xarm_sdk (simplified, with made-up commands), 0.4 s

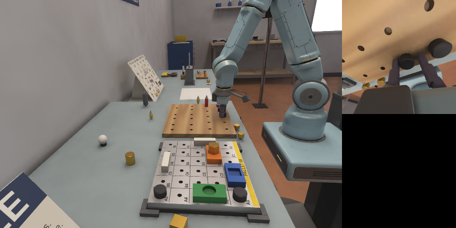R 384 0 15, 0 -1 -100, -27 -96 1, 38. Base. Camera 489 820 359, 13 -92 -38, -99 -12 -5
arm.set_servo_cartesian([384.2, 0.0, 14.7, 179.6, -0.4, -15.6])
arm.set_gripper_position(452)
base.move(0.0, 0.0, 0.0)

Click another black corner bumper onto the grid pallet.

arm.set_servo_cartesian([384.1, -0.2, 14.7, 179.6, -0.4, -15.6])
arm.set_gripper_position(251)
base.move(0.0, -0.1, 0.0)
